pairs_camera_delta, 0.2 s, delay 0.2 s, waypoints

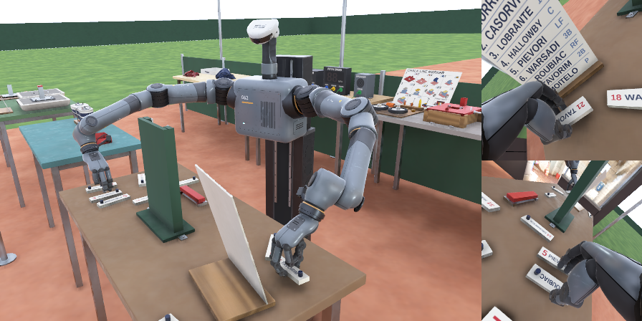R -526 97 1441, 3 94 35, 59 27 -76, 45, tips 16 16 124, 26 77 125, 6 77 125, -13 40 67. L 121 265 937, 7 96 27, 87 -19 45, 27, tips 17 -25 123, 25 -68 125, 6 -69 124, -13 -40 61. Base. Camera 612, -3 -94 -34

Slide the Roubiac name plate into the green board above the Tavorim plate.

R: position x=+0 y=+0 z=+0 grip=+1 thumb thumb_x=+0 thumb_y=+0 thumb_z=+0 index index_x=+0 index_y=+0 index_z=+0 middle middle_x=+0 middle_y=+0 middle_z=+0 ring ring_x=+0 ring_y=+0 ring_z=-1 | L: position x=-29 y=-62 z=+1 rotation rx=-8.9 ry=+14.2 rz=+0.1 grip=-14 thumb thumb_x=+1 thumb_y=-13 thumb_z=-3 index index_x=-1 index_y=+8 index_z=-2 middle middle_x=+0 middle_y=+6 middle_z=-2 ring ring_x=+0 ring_y=-1 ring_z=-4 | base forward=-1 left=+0 turn_left=+0.0
